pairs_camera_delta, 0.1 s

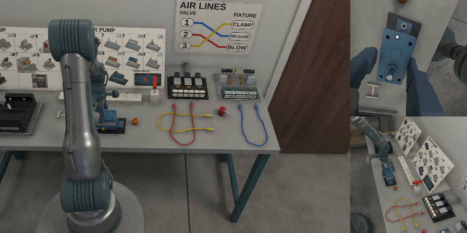R -318 14 1321, -5 72 70, 3 70 -72, 66. Camera 1928, 6 -68 -73

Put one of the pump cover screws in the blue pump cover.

position x=+0 y=-1 z=-1
